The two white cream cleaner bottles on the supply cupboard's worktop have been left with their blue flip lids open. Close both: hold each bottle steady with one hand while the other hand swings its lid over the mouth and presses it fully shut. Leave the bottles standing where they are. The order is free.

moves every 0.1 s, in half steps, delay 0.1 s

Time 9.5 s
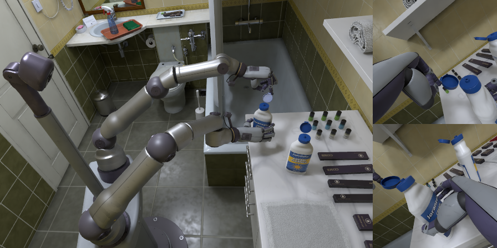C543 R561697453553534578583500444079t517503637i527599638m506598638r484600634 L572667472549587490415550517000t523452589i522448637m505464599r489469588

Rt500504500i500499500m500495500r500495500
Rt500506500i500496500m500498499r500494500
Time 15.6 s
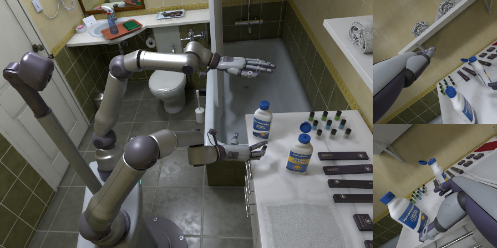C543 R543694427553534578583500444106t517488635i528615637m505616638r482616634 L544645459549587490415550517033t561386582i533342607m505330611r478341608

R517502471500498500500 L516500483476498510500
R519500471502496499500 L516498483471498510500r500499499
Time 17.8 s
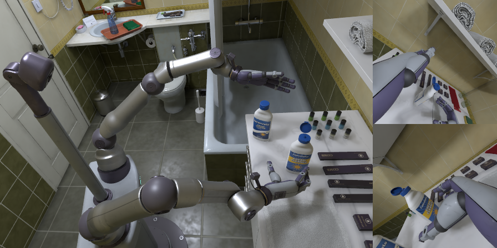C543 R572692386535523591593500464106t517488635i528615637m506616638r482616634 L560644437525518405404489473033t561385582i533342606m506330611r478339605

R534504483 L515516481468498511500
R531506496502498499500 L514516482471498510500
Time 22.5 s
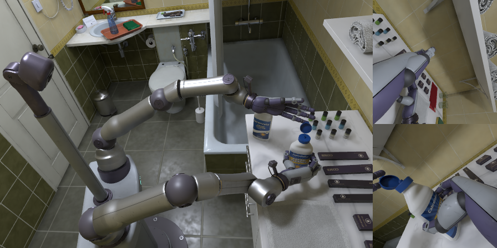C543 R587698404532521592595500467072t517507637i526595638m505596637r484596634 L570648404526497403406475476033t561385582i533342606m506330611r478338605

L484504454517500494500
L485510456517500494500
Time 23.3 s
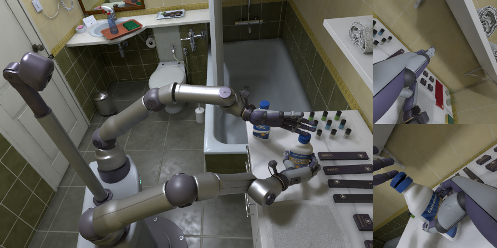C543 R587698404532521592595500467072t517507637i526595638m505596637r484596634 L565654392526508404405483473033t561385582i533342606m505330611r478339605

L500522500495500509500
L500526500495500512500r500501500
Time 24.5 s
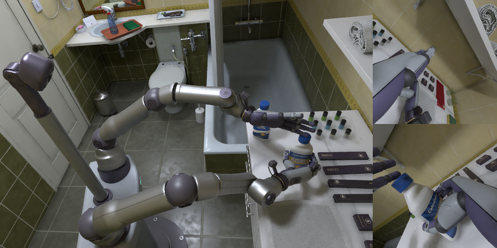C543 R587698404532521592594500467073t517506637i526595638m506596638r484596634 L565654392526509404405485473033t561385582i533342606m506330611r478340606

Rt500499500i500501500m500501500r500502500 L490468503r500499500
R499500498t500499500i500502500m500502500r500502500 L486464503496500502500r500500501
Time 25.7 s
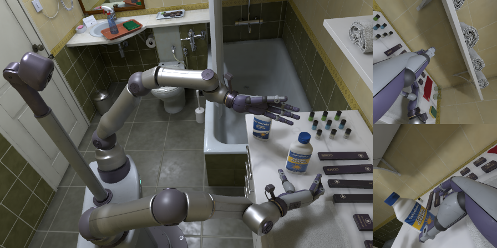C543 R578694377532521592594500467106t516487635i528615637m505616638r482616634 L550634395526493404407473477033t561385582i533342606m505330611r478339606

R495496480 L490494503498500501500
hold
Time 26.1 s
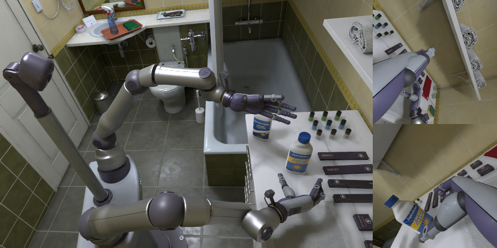C543 R577694375532521592594500467106t516487635i528615637m505616638r482616634 L548633396526493404407472477033t561385582i533342606m505330611r478339606

hold
hold
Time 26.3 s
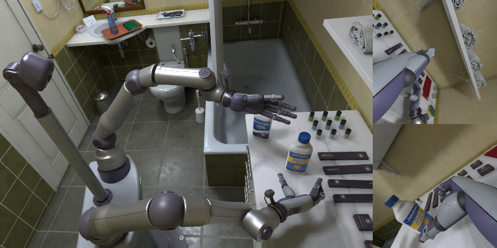C543 R577694375532521592594500467106t516487635i528615637m506616638r482616634 L548633396526493404407472477033t561385582i533342606m505330611r478339606

hold
hold
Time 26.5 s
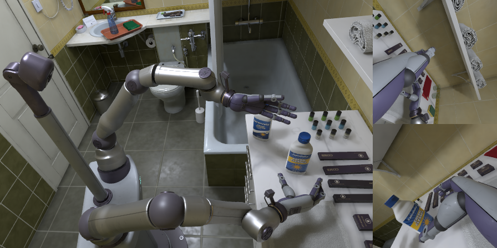C543 R577694375532521592594500467106t516487635i528615637m506616638r482616634 L548633396526493404407472477033t561385582i533342606m506330611r478339606

hold
hold
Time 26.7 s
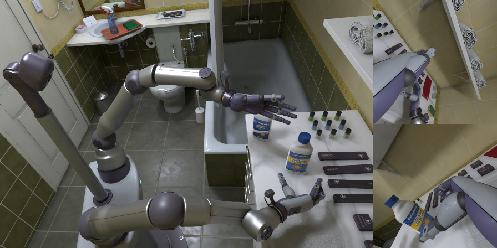C543 R577694375532521592594500467106t516487635i528615637m506616638r482616634 L548633396526493404407472477033t561385582i533342606m506330611r478339606

done
